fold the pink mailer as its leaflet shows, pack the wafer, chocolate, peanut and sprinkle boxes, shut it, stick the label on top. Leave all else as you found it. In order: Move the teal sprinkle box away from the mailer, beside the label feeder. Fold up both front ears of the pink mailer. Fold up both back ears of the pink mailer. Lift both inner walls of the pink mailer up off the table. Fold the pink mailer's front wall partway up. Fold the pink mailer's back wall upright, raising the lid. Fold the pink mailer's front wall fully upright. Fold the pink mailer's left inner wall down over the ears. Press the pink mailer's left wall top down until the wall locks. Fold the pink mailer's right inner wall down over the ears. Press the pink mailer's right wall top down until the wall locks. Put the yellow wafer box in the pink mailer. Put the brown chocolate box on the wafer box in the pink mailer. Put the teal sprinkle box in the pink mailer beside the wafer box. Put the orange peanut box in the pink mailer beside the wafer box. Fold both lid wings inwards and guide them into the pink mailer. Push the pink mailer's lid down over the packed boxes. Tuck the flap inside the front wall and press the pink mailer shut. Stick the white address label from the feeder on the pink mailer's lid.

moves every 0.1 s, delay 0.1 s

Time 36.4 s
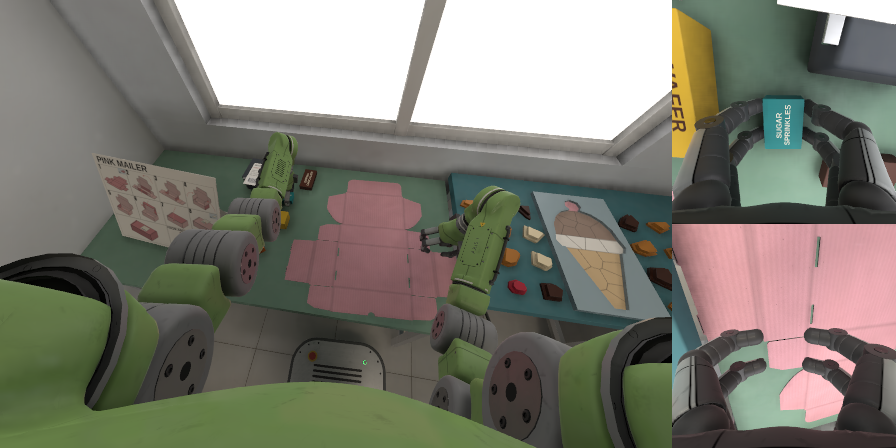C558 R578670337476597502403476508039t518472630i518528630m482528630r482472631e562625266 L446682398484599501508500600038t518526647i518472647m482472647r482527646e454607320 E506558

Lt500492498i500511497m500511497r500491498
Lt500497499i500504499m500504499r500497499
Lt500501500i500499500m500499500r500501500
Lt500501500i500499500m500499500r500501500
Lt500502500i500498500m500498500r500502500
Lt500502500i500498500m500498500r500502500
Lt500507500i500495500m500494500r500506500
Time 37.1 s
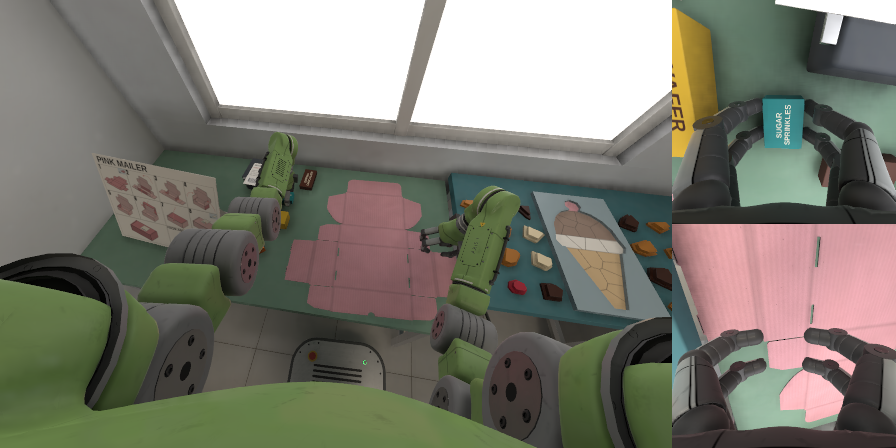C558 R578670337476597502403476508039t518472630i518528630m482528630r482472631e562625266 L446682398484599501508500600043t518528647i518470647m482470647r482529646e454606321 E506558

Lt500510500i500491500m500491500r500510500
Li500493500r500508500
hold
hold
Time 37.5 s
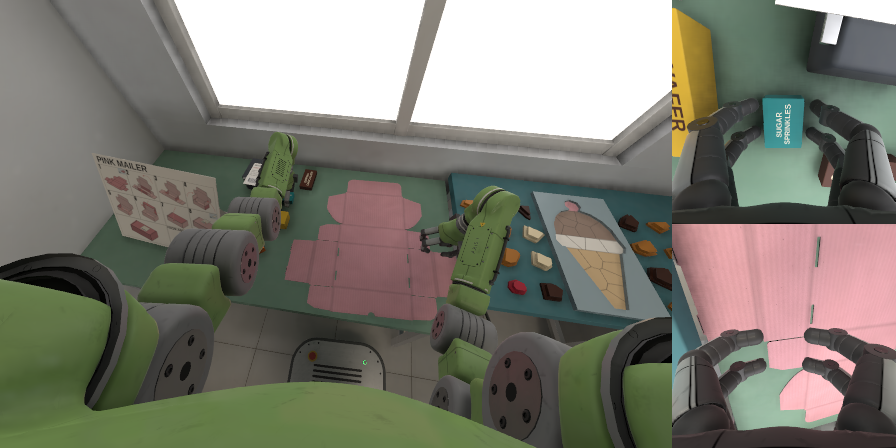C558 R578670337476597502403476508039t518472630i518528630m482528630r482472631e562625266 L446682398484599501508500600059t518537647i518462647m482463647r482537646e454606321 E506558

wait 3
L500498498
L500492498
L500483498
L501473495500501500500
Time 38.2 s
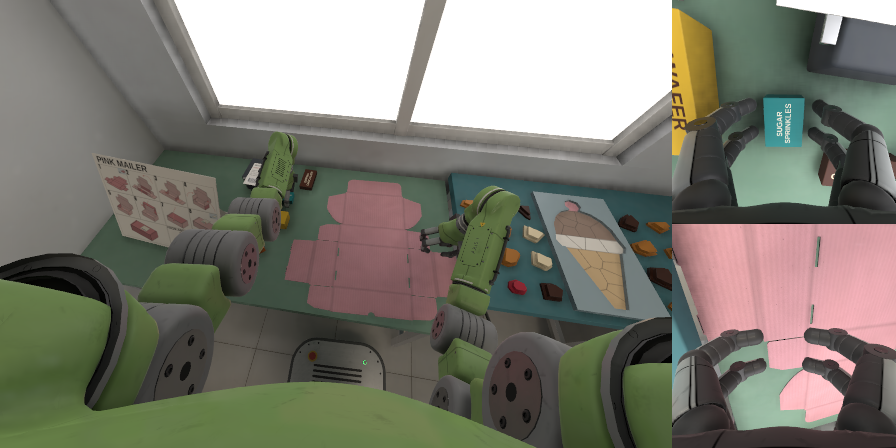C558 R578670337476597502403476508039t518472630i518528630m482528630r482472631e562625266 L446681398484599501508500600061t518539647i518461647m482461647r482538646e454607320 E506558

L504466490500503499500
L510466481500507498500
L516469470499511498500
L520472463498514498500
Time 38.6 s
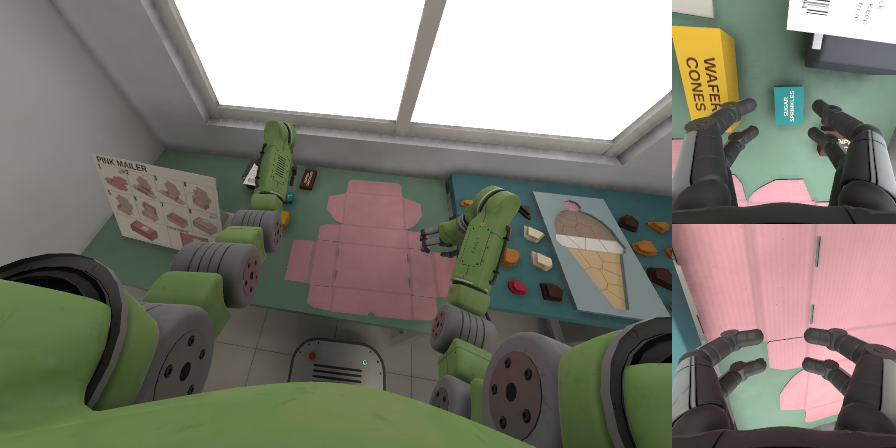C558 R578670337476597502403476508039t518472630i518528630m482528630r482472631e562625266 L448668394486599503514499599061t518539647i518461647m482461647r482538646e455614315 E506558

L521475464498515497500
L514485477498509498500
L505495491
L500500498499501500500
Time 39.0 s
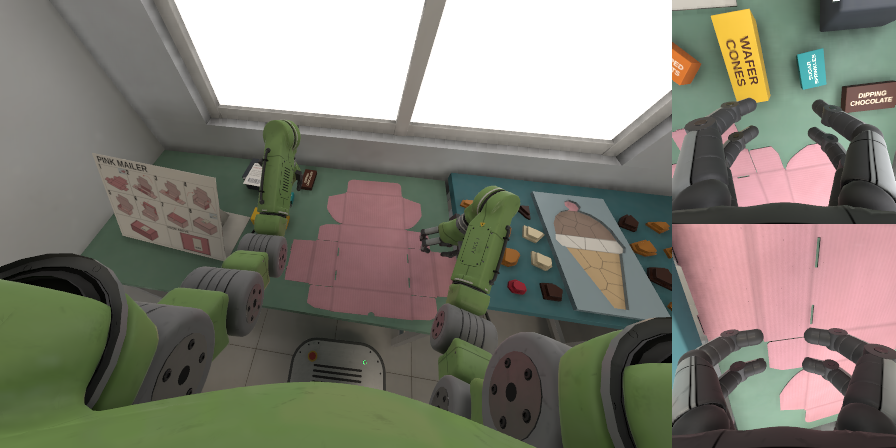C558 R578670337476597502403476508039t518472630i518528630m482528630r482472631e562625267 L456658381490599504531499595061t518539647i518461647m482461647r482538646e457622306 E506558

L499500500
hold
Lr500501500
Lt500505501i500495501m500495501r500506501
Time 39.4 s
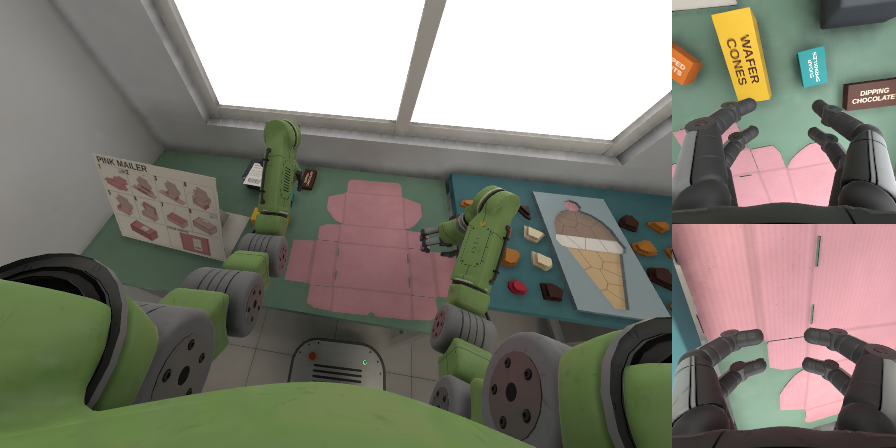C558 R578670337476597502403476508039t518472630i518528630m482528630r482472631e562625266 L457658381490599504532500595061t518539647i518461647m482461647r482538646e457622306 E506558

Lt500517503i500483503m500484503r500517503
Lt500528501i500473501m500473501r500528501
Lt500528499i500471499m500471499r500529499
Lt500518497i500480497m500480497
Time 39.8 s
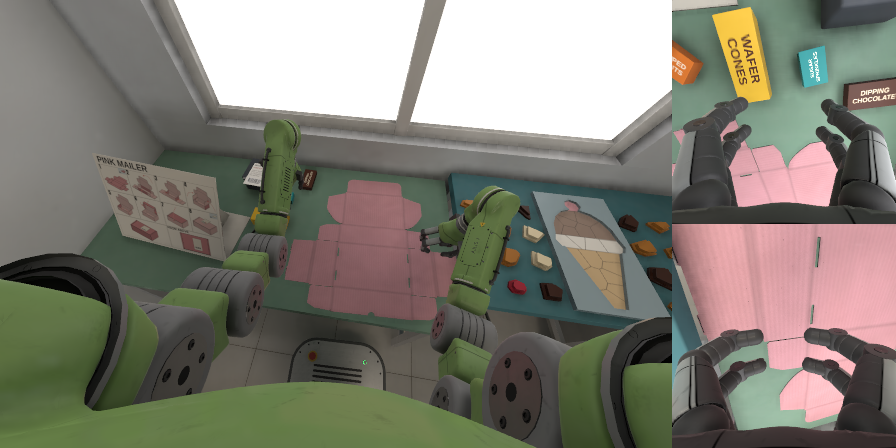C558 R578670337476597502403476508039t518472630i518528630m482528630r482472631e562625267 L457658381490599504532500595093t518555650i518446649m482446649r482554649e457622306 E506558

Lt500509498
hold
hold
R496497487500506500500 L504501493499507498500t500494500i500503500m500503500r500498500
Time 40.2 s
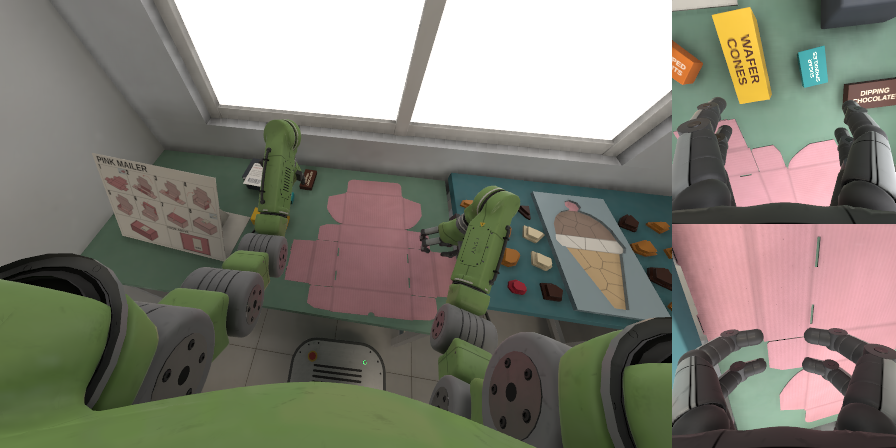C558 R578670337476597502403476508039t518472630i518528630m482528630r482472631e562625267 L457658381490599504532500595126t518574647i518427647m482427647r482573647e457622306 E506558

R492496477500511500500 L509503487499514497500t500487500i500508500m500509500r500492500
R493497481500508500500 L510503484499517496500i500512500m500512500r500489500
L510503484499517496500t500491500i500511500m500511500r500490500
L510504486499517496500t500494500i500511500m500511500r500490500
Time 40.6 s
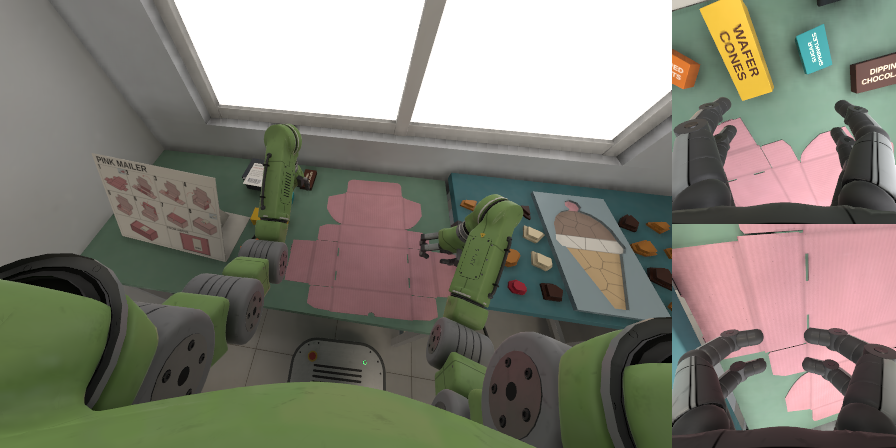C558 R576669331477597504404476518039t518472630i518528630m482528630r482472631e559627260 L460660377494600504548500588112t518563647i518435647m482435647r482566647e457625302 E506558

L510505486498517496500t500495500i500511500m500511500r500490500e500508491
L510504486498517496500t500495500i500511500m500511500r500490500e500507492
R500499499 L510504486499517496500t500495500i500511500m500511500r500490500
L510503485499517496500t500493500i500511496m500511495r500490499
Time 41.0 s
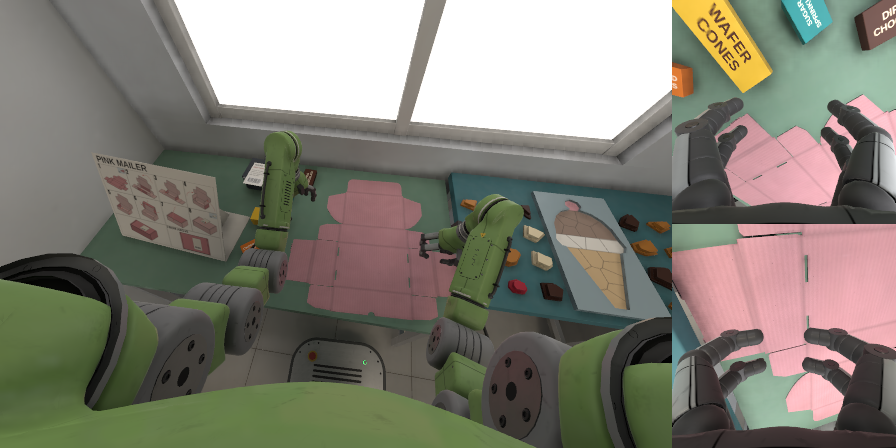C558 R576669331476597504405476518039t518472630i518528630m482528630r482472631e559627260 L465661371501600502569498573092t518556647i518448647m482448647r482554647e457628298 E506558

L510503484499517496500t500492499i500511491m500512491r500490495
L511504485500517496500t500492499i500512485m500512485r500489490
L511504486500517496500t500492496i500511487m500511488r500487485
Re500501501 L510504486500516496500t500491493i500509492m500504493r500489488e500499489
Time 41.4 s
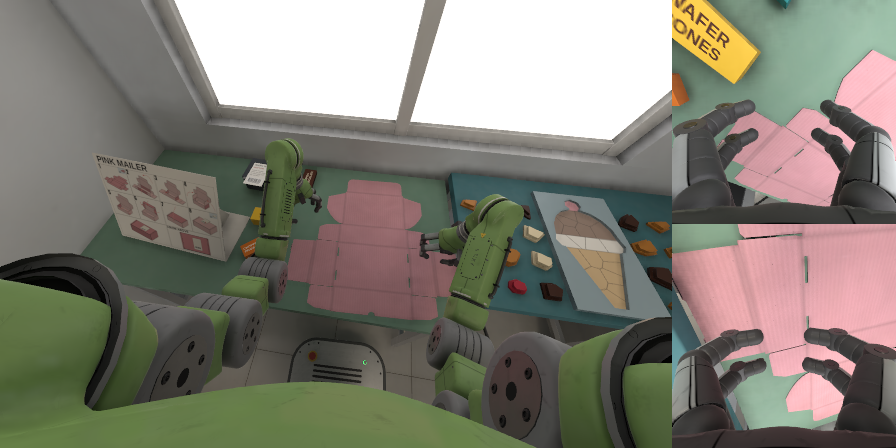C558 R576669331477597504405476518039t518472630i518528630m482528630r482472631e560627260 L470663365507600501585493552068t518547646i518463639m482464638r482540643e458630293 E506558

L510504486500516496500t500491489i500504497m500504497r500496493
L510504485501517496500t500488487i500503499m500503499r500497497
L509505485502517496500t500490491i500500499m500501499
L509503485502517495500t500494501i500508498m500507498r500491498
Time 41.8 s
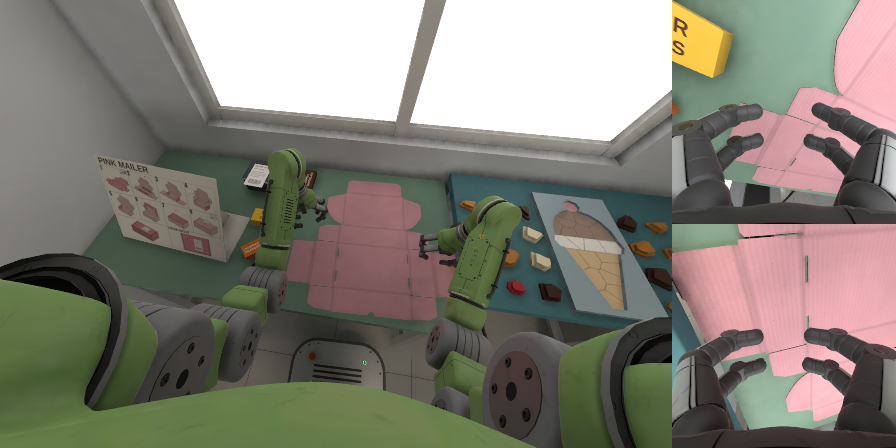C558 R576670331476597504405476518039t518472630i518528630m482528630r482472631e559628260 L475667359513599499595488529047t518534635i518471631m482470631r482531631e458632288 E506558

L510503485501516495500t500506505i500501500m500501500r500498500
L511504486501516495500t500503500
L511505486501517495500t500499495
L510504486502517496500t500495495
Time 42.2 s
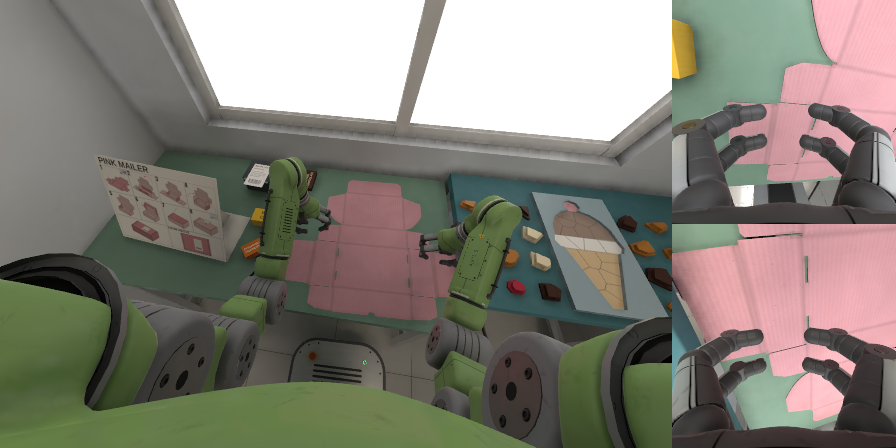C558 R576670331476597504405476518039t518472630i518528630m482528630r482472631e560628260 L480668353519598498598481504043t518533636i518474630m482473630r482526630e457634283 E506558

L509504486502515496500
L505502491501509497500t500494497i500509497m500509497r500491497
Lt500499500i500499500m500500501r500501500
Li500498501m500499501r500502501
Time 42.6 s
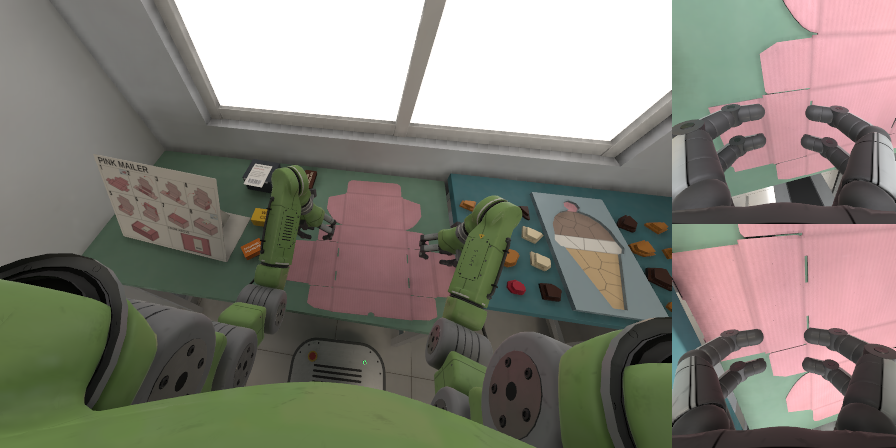C558 R576670331476597504405476518039t518472630i518528630m482528630r482472631e559628260 L484670348524597496595476483037t518528630i518474630m482474630r482526630e457636279 E506558

L500499500500500500500
B499500500
Lm500499500 B492498503
B479495507
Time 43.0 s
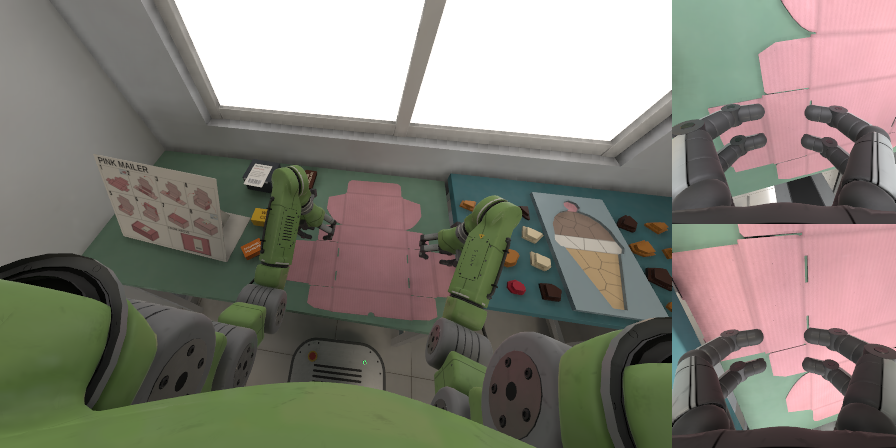C558 R576670331476597504405476518039t518472630i518528630m482528630r482472631e560628260 L484670348524597495595476482039t518528631i518473631m482473631r482528631e457636279 E506558

B465491512
B454488516
L500496493 B447486519
B444485519
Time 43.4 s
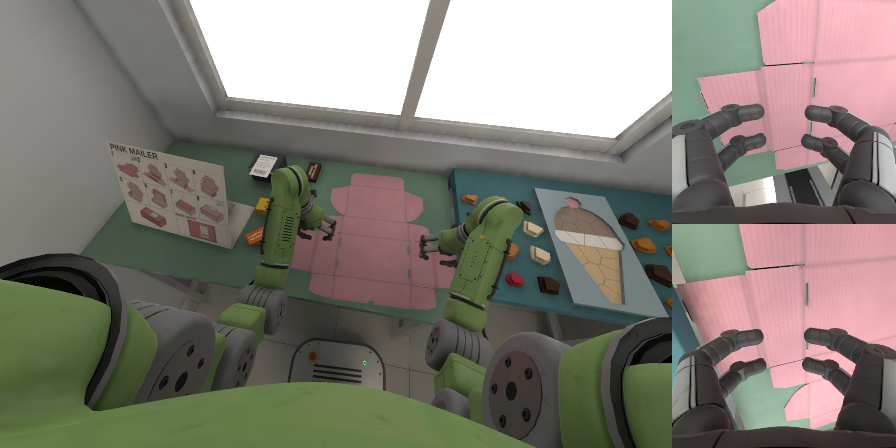C559 R576670329477597504404476518039t518472630i518528630m482528630r482472631e560628257 L484670346524597495595475482039t518528631i518472631m482473631r482528631e458636276 E506558

B447486518
B455488516
B466491512
B480495507
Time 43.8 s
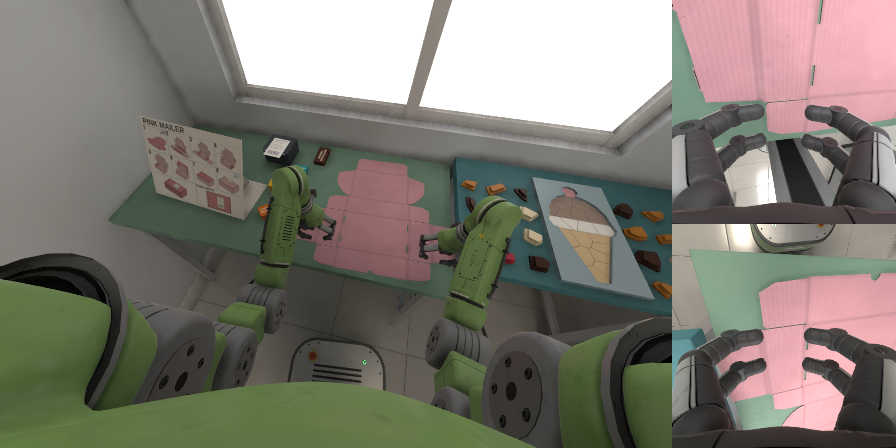C558 R576670332476597504405476518039t518472630i518528630m482528630r482472631e559628263 L484670349524597496595476482039t518528631i518472631m482473631r482528631e457636282 E506558

hold
hold
hold
hold
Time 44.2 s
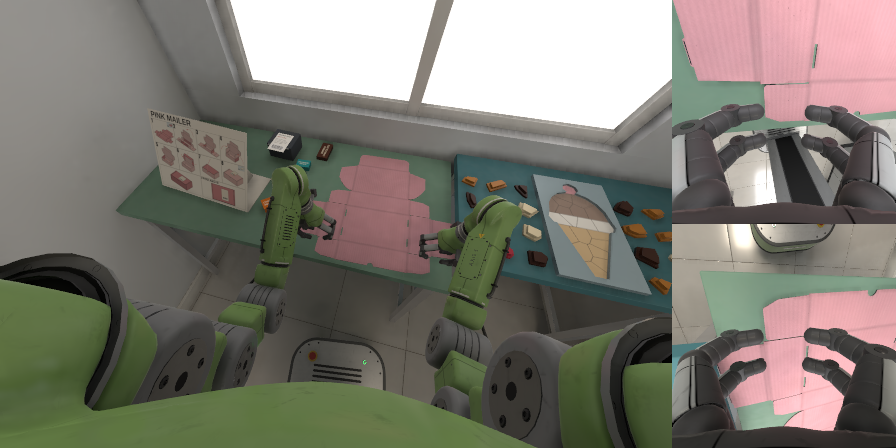C558 R576670332476597504405476518039t518472630i518528630m482528630r482472631e559628262 L484670349524597496595476482039t518528631i518472631m482473631r482528631e457636281 E506558

hold
hold
hold
hold
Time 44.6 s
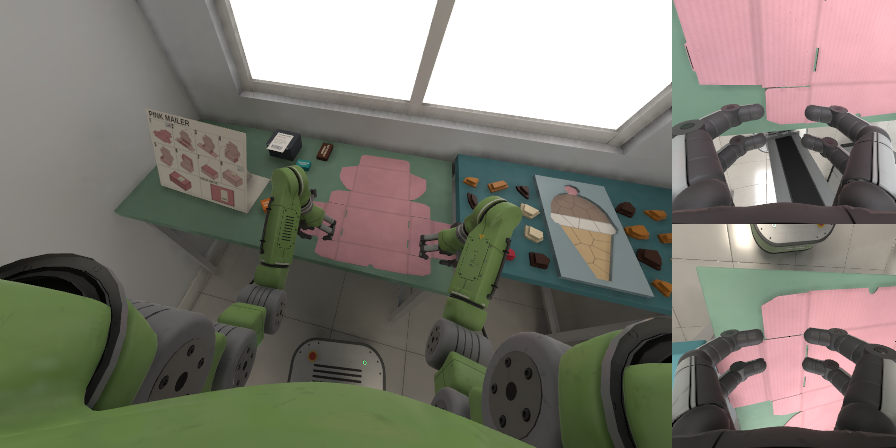C558 R576670331477597504405476518039t518472630i518528630m482528630r482472631e559628260 L484670348524597496595476482039t518528631i518472631m482473631r482528631e457636279 E506558

hold
hold
hold
hold
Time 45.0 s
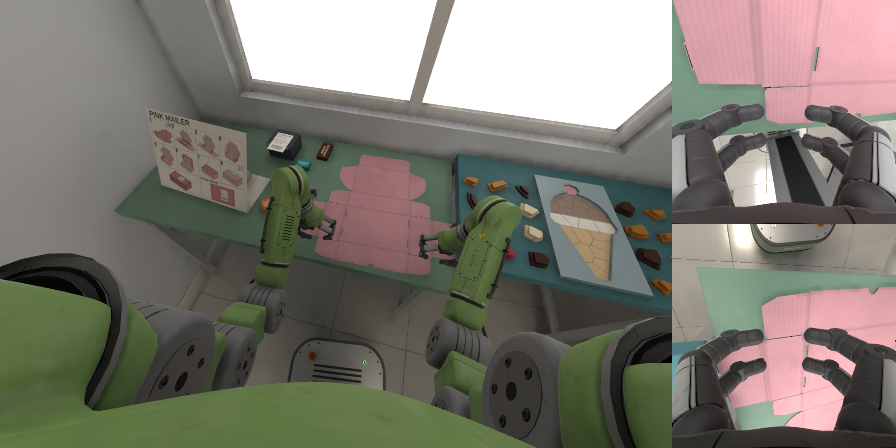C558 R576670331476597504405476518039t518472630i518528630m482528630r482472631e560628260 L484670348524597495595476482039t518528631i518472631m482473631r482528631e457636279 E506558

hold
hold
R500516497 L499516497
R499531496 L499532495
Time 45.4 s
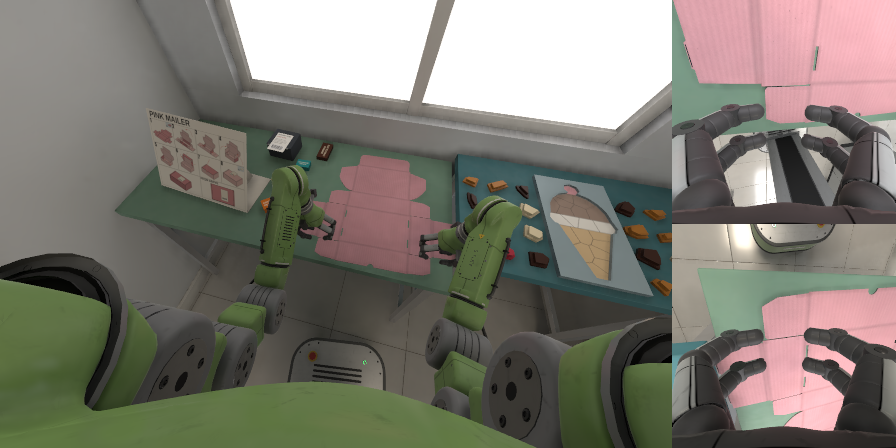C558 R576670331476597504405476518039t518472630i518528630m482528630r482472631e559628260 L484670348524597495595476482039t518528631i518472631m482473631r482528631e457636280 E506558

R499534496 L500534495
R500529496501500500500 L499529496
R500521496 L499521497
R499513498 L500513498
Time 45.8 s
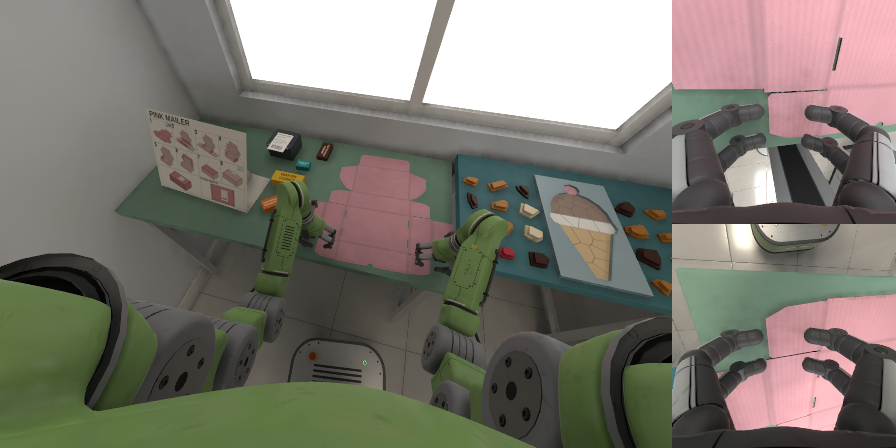C558 R576684329476597504405476518039t518472630i518528630m482528630r482472631e558633257 L484684346524597495595476482039t518528631i518472631m482473631r482528631e457639275 E506558

R499505499 L500505499
hold
Lm500499500
hold
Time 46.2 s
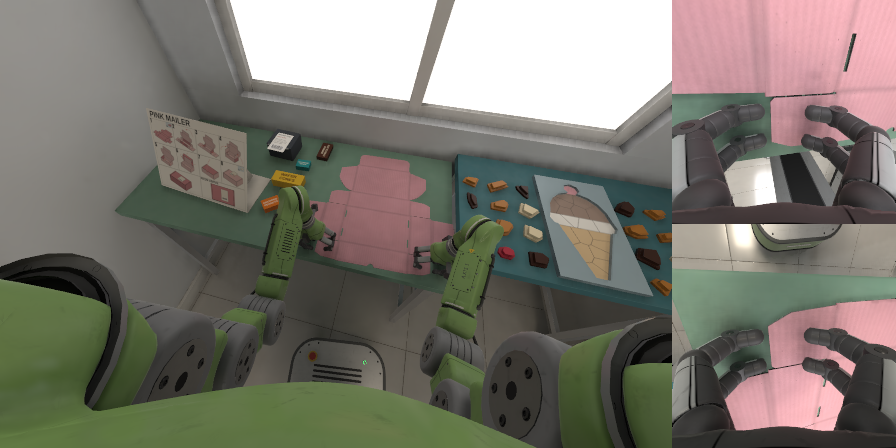C558 R576687329477597504404476518039t518473630i518528630m482528630r482472630e558635257 L484687347524597496595476482039t518528631i518473630m482473630r482528631e457640275 E506558

R499501499 L500501498
R496500500t500499501 L503500498i500499501m500498501
R492500500r500500501 L507500497500500500500
R492499500 L507499497i500498501
R493499500 L504499497
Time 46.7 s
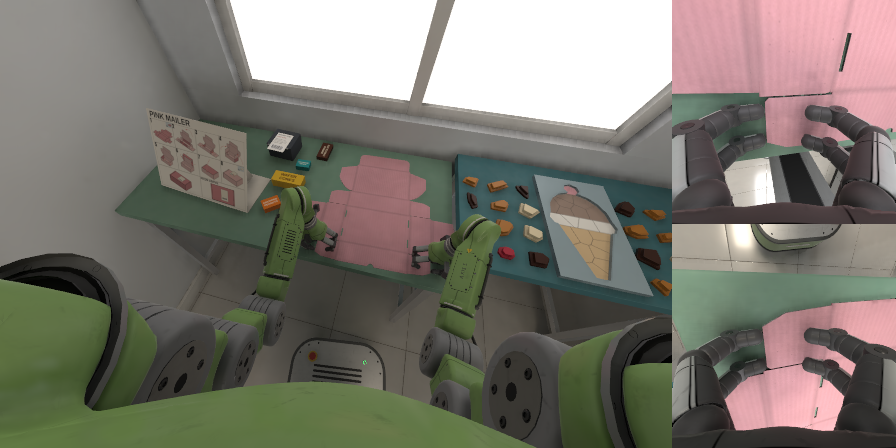C558 R574687330477597504404477518040t518472631i518528630m482528630r482472631e558635257 L486687346523597496596476482039t518528631i518473630m482472630r482528631e457640274 E506558

R491499500 L498499496
R487500499500499501500r500501499 L491500493500499500500
R485501498500498501500r500502499 L487501492500498500500i500502500m500502500
R484500497500498501500t500502499i500494498m500494498r500507497 L486501491499498499500
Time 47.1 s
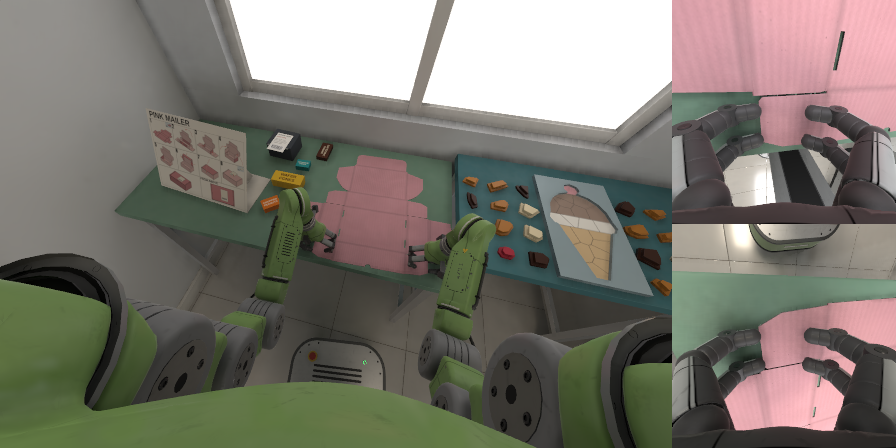C558 R571687330477597504404476517042t518470631i518528630m482528630r482471631e557635256 L484687345523597497596477483042t518528631i518470631m482470631r482528631e456640273 E506558

R484500497500498501500t500506498i500488495m500488495r500514495 L486500491499498499500i500503500m500503500
R484500498500498501500t500507497i500487495m500487495r500515494 L486500491500498500500
R484500499500498501500i500492498m500492498r500513496 L487501492500498500500i500504500m500504500
R484500498500498501500t500503499i500499501m500499501r500508498 L489501491499498499500i500505499
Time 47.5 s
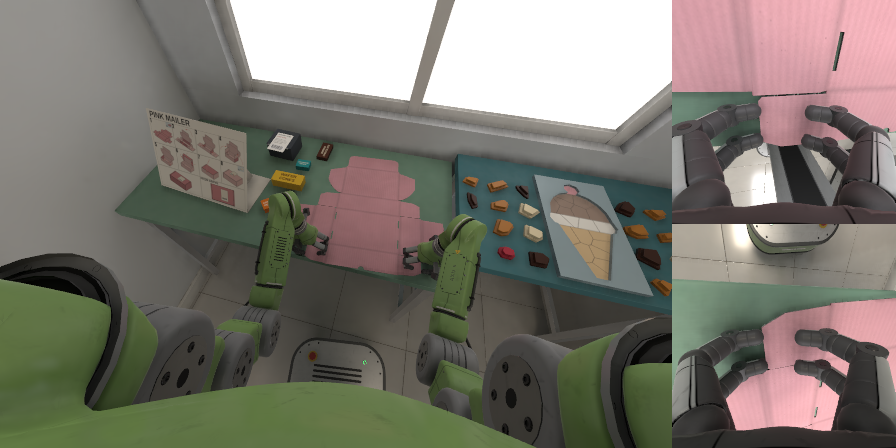C558 R565687329477597503404476514027t518473630i518517626m482517626r482474629e555635254 L477687342523597497596477486043t518528631i518469631m482469631r482528631e455641269 E506558

R486500498500498501500t500500501i500504503m500504503r500505500 L492501492m500506499
R489499499t500499501i500505503m500505503r500504500 L496501494i500506499
R492493500i500505502m500505502r500504499 L500495496i500507499m500507499
R494487499t500500499r500505499 L502488497500499500500i500507499
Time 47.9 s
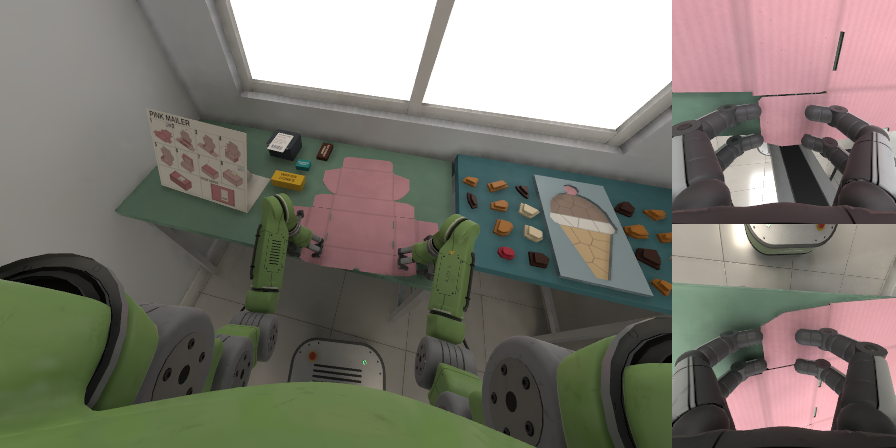C558 R562687329476597503404476513032t518471631i518519629m482519629r482472631e555636253 L474687339524597497596476488043t518528631i518469631m482469631r482528631e454641266 E506558

R493483499t500503499i500500499m500500499r500508498 L505483498i500508498m500508498
R492481500t500505498i500496499m500496499r500511497 L508482497i500508497
R489480500t500506498i500495498m500495498r500513496 L511480497m500508498
R485481501t500504499i500499500m500499500r500509497 L515480496i500508497m500509498
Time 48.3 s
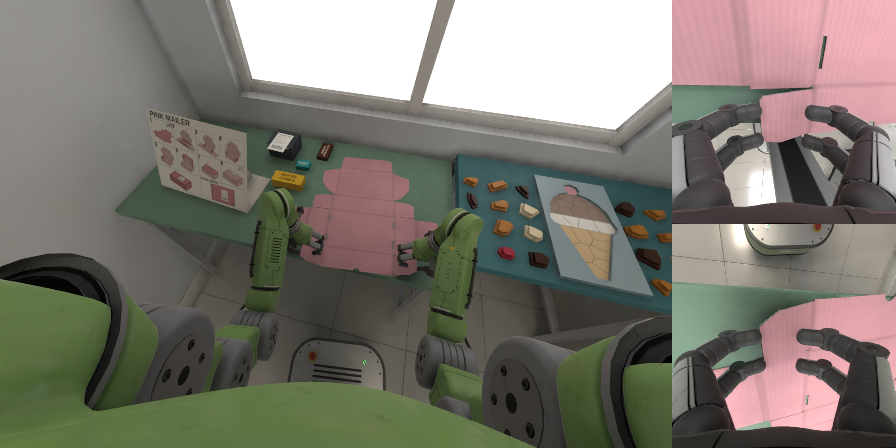C558 R560679329477597503404477512032t518471630i518519629m482519629r482472631e555634254 L475679339523597498597477489042t518528631i518470631m482470631r482528631e454641267 E506558

R479483501 L520482496i500508497m500509498
R475486502t500500501i500502501m500502501r500505500 L524485495499501498500i500508498
R471494503500499502500t500500501i500506501m500506501r500501500 L529493494e505496502
R468503503500499503500i500506501m500506501r500500501 L532503494499500497500i500503501e505499499
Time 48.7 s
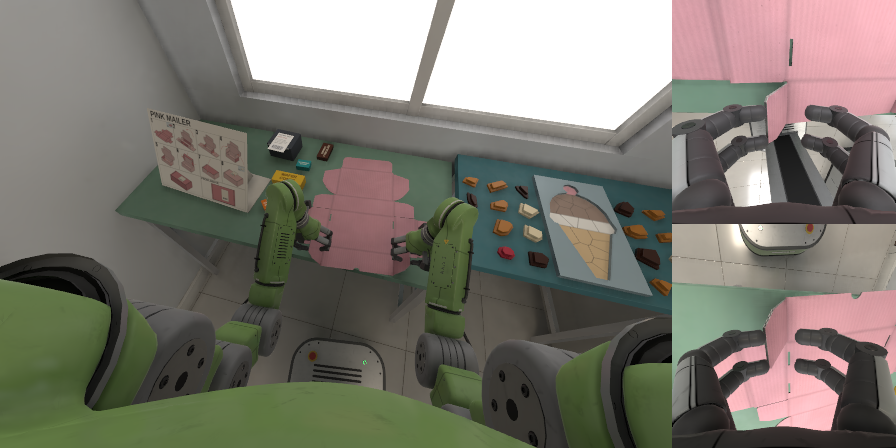C558 R552671331477597504404477512027t518476628i518519629m482519629r482476628e554632256 L483671339523597498596477488035t518528631i518477627m482477627r482528631e456639270 E506558

R468512503t500497503i500506501m500506501r500498503 L532512494i500499503m500499504e505503497
R470520503499500504500r500496505 L529518495498500497500i500494506m500493507
R473526503499500504500 L525521496499500496500i500491506m500490507
R477519505501500504500t500497502i500503501m500503501r500495503 L522518497500500496500i500493503m500493504
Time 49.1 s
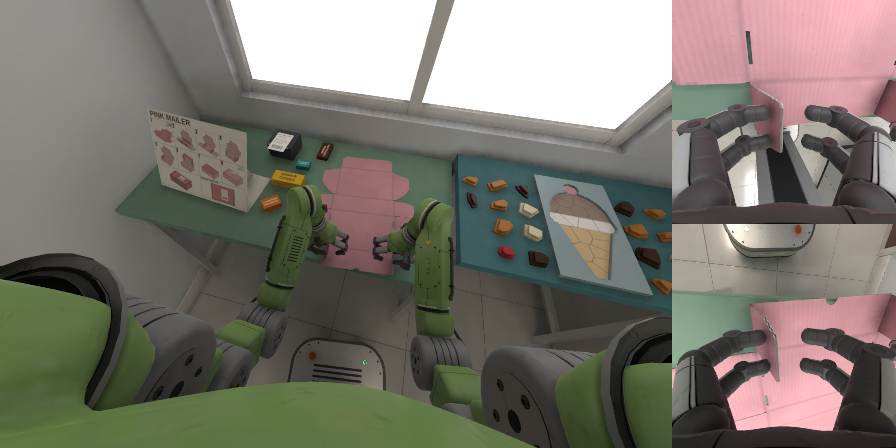C558 R539675331474596503404474512035t518475629i518525630m482525630r482475629e552634255 L496675337526596496596474488034t518528631i518478629m482478630r482528631e458638269 E506558

R483519501r500496502 L517519496i500494501m500494502
R489519498 L511519496i500497500
R494515498r500497501 L505515497m500497500
R498510499 L501509499
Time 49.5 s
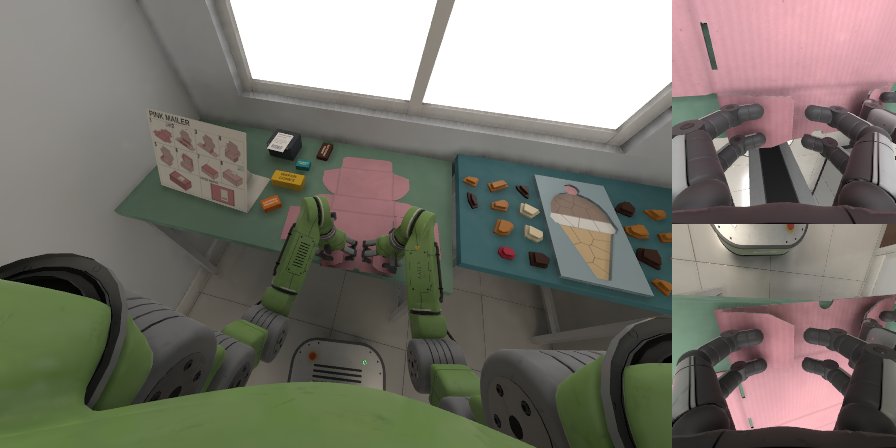C558 R532684332472596503405471512039t518472631i518528630m482528630r482472631e551637254 L503684336528596496595471488040t518528631i518472631m482472632r482528631e459640268 E506558

R500504500r500498500 Lm500498500
R501498500 L498499500
R505483499 L495483500
R510466499 L491466501
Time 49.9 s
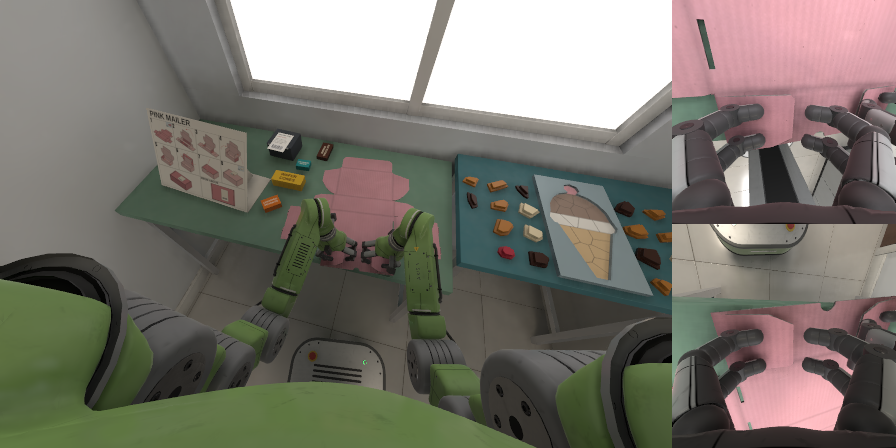C558 R533684332472596503405471512039t518472630i518528630m482528630r482471631e551637254 L502684336528596496595471488040t518528631i518472631m482471631r482528631e459640267 E506558

R512460500 L488460504
R513462504r500501500 L488463507m500501500
R516470512r500502500 L488470517m500502499
R520479521 L487479526
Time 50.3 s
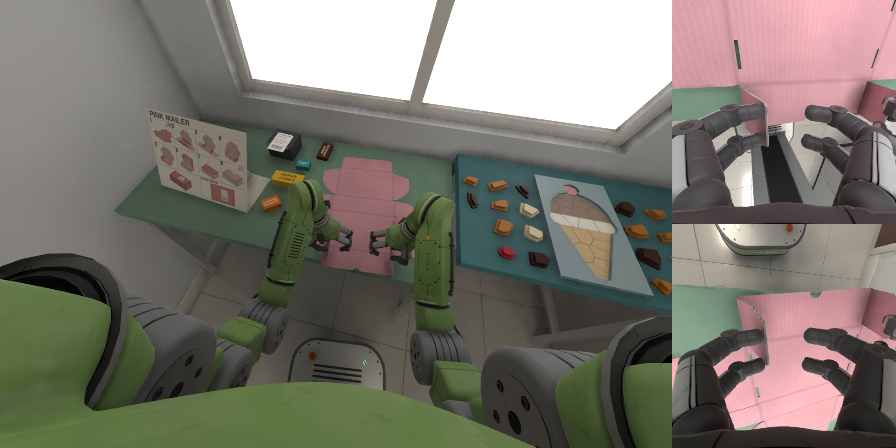C558 R538668334471596504405471512039t518472631i518528630m482528630r482470631e552633258 L497668339529596497595471488040t518528631i518472631m482470631r482528631e459638271 E506558

R523488530e504493517 L487488536e502481529
R526494536e510486535 L487493542e501488517
R527496538 L486496544e500484537
R527497538 L485498545e500484540
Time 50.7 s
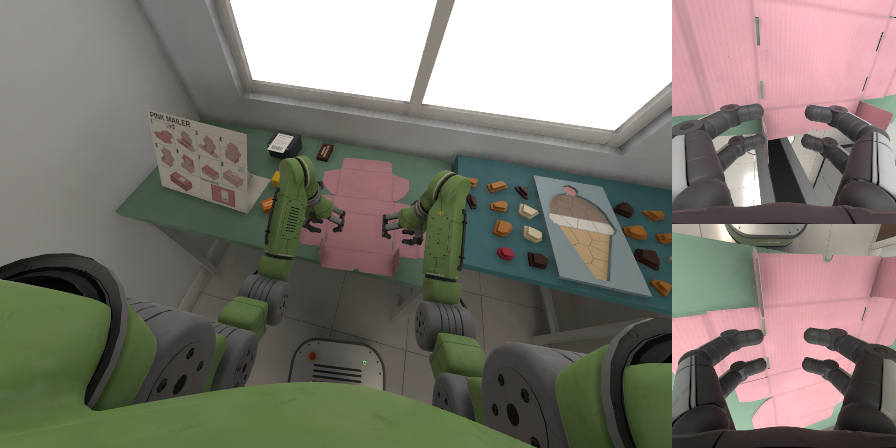C558 R548664348471596503405471512039t518472631i518528630m482528630r482472631e555628270 L491664354529596497595471488040t518528631i518472631m482472631r482528631e459631283 E506558

R526498537 L486498544e499481536
R526501536e508492520 L486501542e498482534
R526510532501500498500 L485510538502499501500
R526519528500500497500 L484519533502499502500
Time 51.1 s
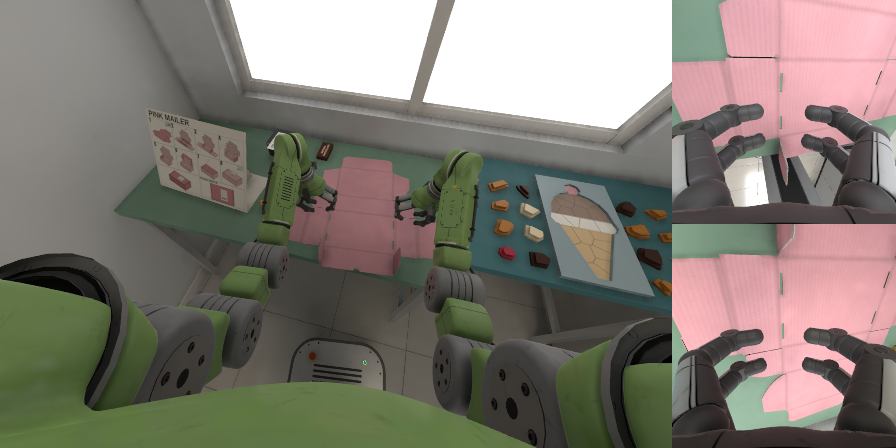C558 R559663364471596503405471512039t518472631i518528630m482528630r482472631e561621286 L485663374529596496595471488040t518528631i518472631m482472631r482528631e459622300 E506558

R525526524500501497500 L483527530502500503500
R523530519501501496500 L484530525502500504500
R514520510 L491520513
R504507502 L497506503
